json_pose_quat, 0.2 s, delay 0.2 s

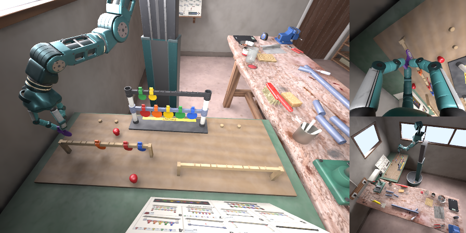R 615 -168 184, 6 1 -100, -66 75 -3, 12, tips 0 -16 152, 10 6 150, -13 8 152. Base. Camera 890 327 612, -69 -16 -71, -23 97 1
{"arm": {"position": [0.615, -0.168, 0.184], "rotation": [0.030, -0.351, 0.936, -0.007], "gripper": 0.012, "thumb": [0.000, -0.016, 0.152], "index": [0.010, 0.006, 0.150], "middle": [-0.013, 0.008, 0.152]}, "base": [0.000, 0.000, 0.000]}

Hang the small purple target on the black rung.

{"arm": {"position": [0.616, -0.169, 0.192], "rotation": [0.029, -0.351, 0.936, -0.006], "gripper": 0.001, "thumb": [0.000, -0.013, 0.150], "index": [0.011, 0.006, 0.151], "middle": [-0.010, 0.005, 0.151]}}
